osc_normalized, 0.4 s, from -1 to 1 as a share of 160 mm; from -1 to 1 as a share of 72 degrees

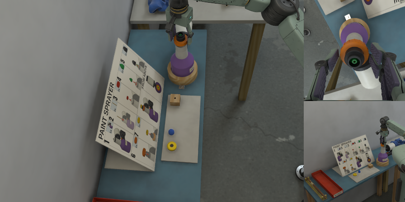R 813 -18 235, 0 0 -100, 100 2 0, 63. Base. Camera 380 692 1143, 36 -39 -85, -85 -52 -12

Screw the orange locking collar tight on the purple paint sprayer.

[-0.002, -0.001, -0.001, -0.002, 0.006, 0.646, -0.05, 0.000, 0.000, 0.000]
